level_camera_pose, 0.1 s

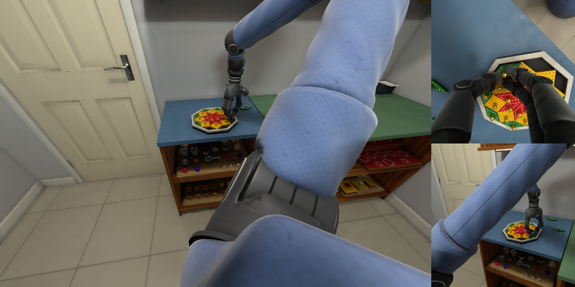R 91 435 789, -1 100 0, -74 -1 -67, 2, tips 0 -13 177, 15 13 179, -15 9 177. Base. Head -64 39. Camera 1271, 0 63 77, 100 0 0
R523609447499600500426499433002t500500500i500500500m500500500 B500500500 E500500

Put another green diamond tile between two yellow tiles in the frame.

R523608447499600500426499433000t500503499i500495498
